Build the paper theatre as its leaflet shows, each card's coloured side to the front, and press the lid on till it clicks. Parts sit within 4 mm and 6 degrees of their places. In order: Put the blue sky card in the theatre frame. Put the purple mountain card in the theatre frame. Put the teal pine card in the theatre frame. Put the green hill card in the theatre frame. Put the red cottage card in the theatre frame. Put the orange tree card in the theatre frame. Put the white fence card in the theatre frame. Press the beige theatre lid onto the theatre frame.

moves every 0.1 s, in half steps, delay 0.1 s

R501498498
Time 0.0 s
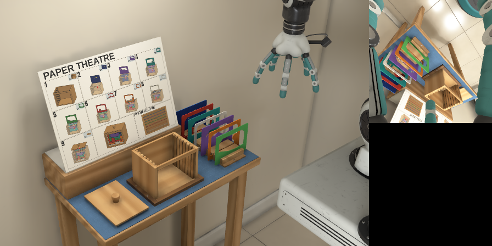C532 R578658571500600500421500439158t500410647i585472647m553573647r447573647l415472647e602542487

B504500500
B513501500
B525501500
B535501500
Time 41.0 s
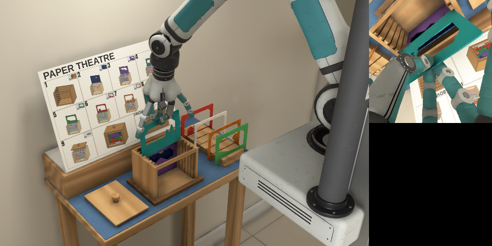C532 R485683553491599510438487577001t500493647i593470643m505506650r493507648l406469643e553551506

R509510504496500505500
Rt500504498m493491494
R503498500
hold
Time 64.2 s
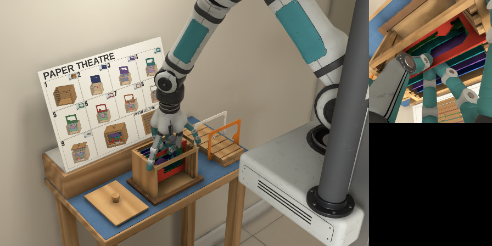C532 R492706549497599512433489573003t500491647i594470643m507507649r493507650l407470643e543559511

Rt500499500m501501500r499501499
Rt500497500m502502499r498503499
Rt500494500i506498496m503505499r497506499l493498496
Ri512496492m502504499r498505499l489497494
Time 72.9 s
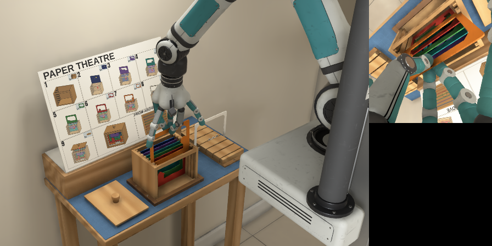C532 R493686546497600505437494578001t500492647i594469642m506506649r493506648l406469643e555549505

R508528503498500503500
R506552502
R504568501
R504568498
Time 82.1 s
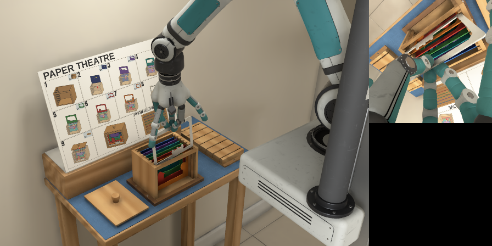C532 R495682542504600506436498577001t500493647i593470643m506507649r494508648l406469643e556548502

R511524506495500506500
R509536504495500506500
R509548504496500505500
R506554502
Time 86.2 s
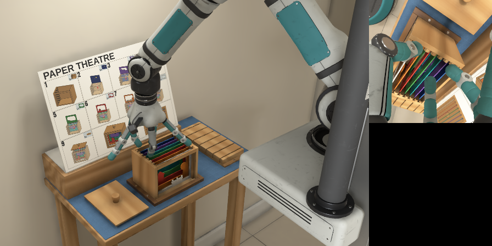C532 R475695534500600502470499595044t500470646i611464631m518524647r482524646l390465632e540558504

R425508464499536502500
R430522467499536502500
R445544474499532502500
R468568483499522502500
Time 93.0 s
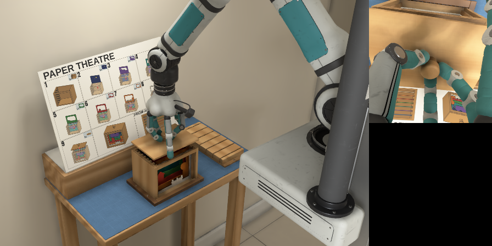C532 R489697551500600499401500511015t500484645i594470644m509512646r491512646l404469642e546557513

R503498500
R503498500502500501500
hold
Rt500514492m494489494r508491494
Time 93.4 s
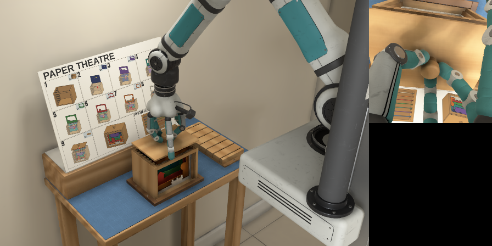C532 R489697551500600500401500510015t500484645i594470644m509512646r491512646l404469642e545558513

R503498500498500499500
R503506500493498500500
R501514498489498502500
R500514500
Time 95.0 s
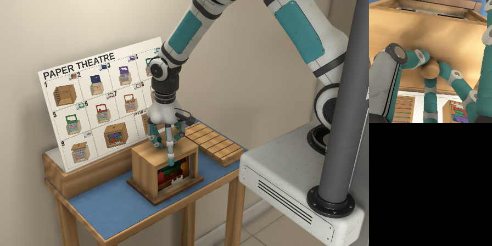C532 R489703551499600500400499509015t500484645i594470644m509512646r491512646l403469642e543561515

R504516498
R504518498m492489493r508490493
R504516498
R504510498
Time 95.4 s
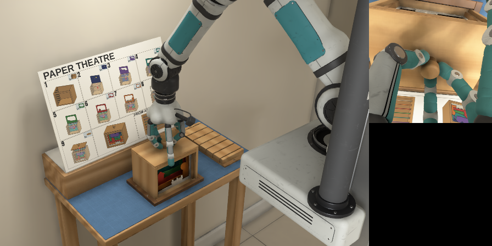C532 R489703551499600500400499509015t500484645i594470644m509512646r491512646l403469642e542561515

R504502498
R504496498
R504490498
hold
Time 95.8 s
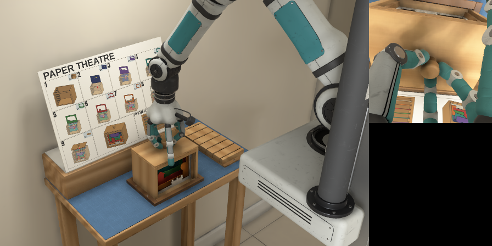C532 R489703551499600500400499509015t500484645i594470644m509512646r491512646l403469642e543561515

R504490498
hold
hold
hold
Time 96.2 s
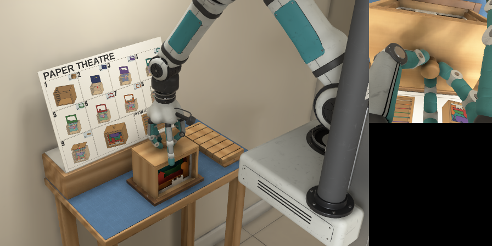C532 R489702551499600500400499509015t500484646i594470644m509512646r491512646l403469642e543560515

hold
R503498500
hold
hold
hold
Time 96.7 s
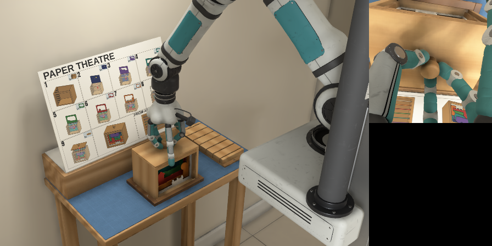C532 R489703551499600500400499509015t500484646i594470644m509512646r491512646l403469642e543560515

Rt500512493m493491494r507491494
R503492500t500505498m497496498r503496498l499500499
Rt500499500m500501500r500501500l499500500
R503492500
Rt500500499m500500499r500500499
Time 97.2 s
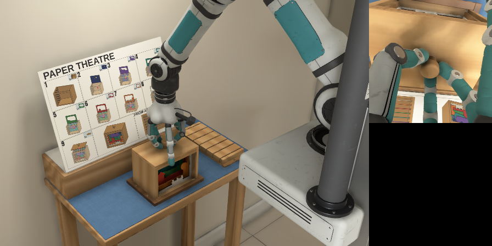C532 R489703551499600500400499509019t500482646i594470644m510514647r490514647l404469643e543560515

R503494500t500500499m500500499r500500499
Rt500499499i501500499m501501499r499501499
Rt500495499i505498497m504505499r496505499l496498497
Rt500490500i511496493m507510500r493509500l491497493
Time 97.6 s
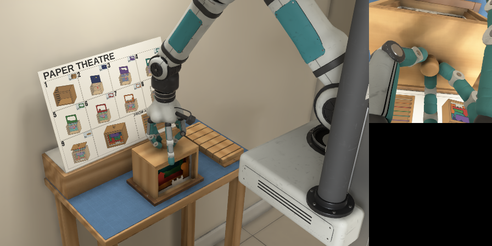C532 R489702551499600500400499509023t500480646i594470643m511515646r489515646l402469641e543560514

Rt500487500i512496492m508511500r492510500l490497493
Rt500491501i509497493m506508501r494508501l490497492
Ri505498495l492497493
Ri504499497
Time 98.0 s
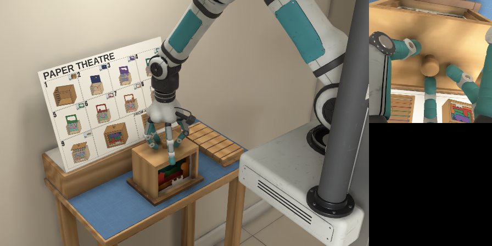C532 R489702551499600500400499509048t500467646i605466636m518525646r481525646l392465633e543560514

Ri505499496
Ri505499496
Ri504499497l499500499
R503496500i504499496
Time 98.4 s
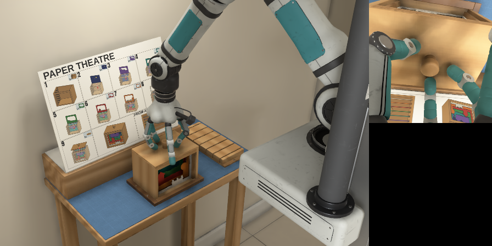C532 R489702551499600500400499509050t500466647i609465633m519526647r481526647l388463630e543560514

R503486500i504499496
R503472500
R506450499
R508430499
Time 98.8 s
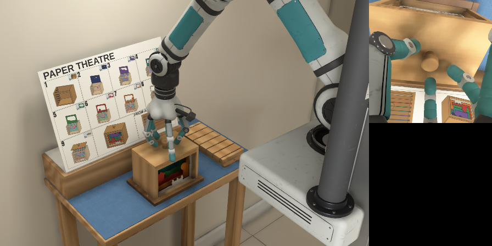C532 R489698551499600500400499509050t500466647i609465633m519526647r481526647l387463629e544559514

R522418497
R539418494
R560428493
R576442489
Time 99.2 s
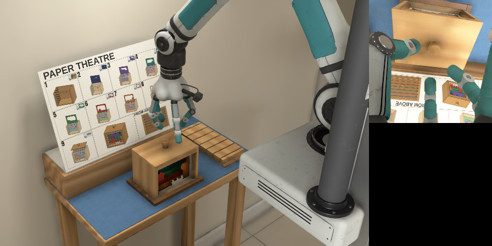C532 R495681550499600500400499509050t500467647i609465633m519526647r481526647l387463629e555550507

R582452487
R580458487
R564466491
R546476495
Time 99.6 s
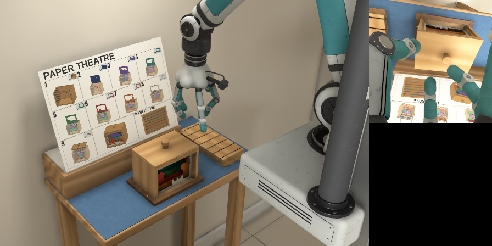C532 R511672548499600500400499509050t500467647i609465633m519526647r481526647l387463629e570542499

R525488496498500499500
R511496498
hold
hold
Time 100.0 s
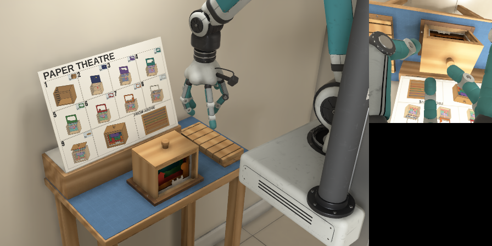C532 R516669547499600499400499509050t500467647i609465633m519526647r481526647l387463629e575541496

hold
hold
hold
hold
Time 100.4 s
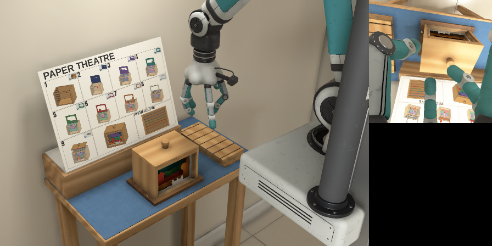C532 R515669547499600499400499509050t500467647i609465633m519526647r481526647l387463629e574541496

hold
hold
hold
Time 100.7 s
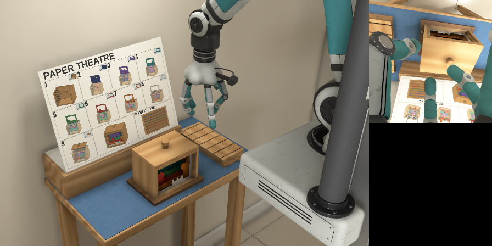C532 R515669547499600499400499509050t500467647i609465633m519526647r481526647l387463629e574541496

hold
hold
hold
hold
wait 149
done
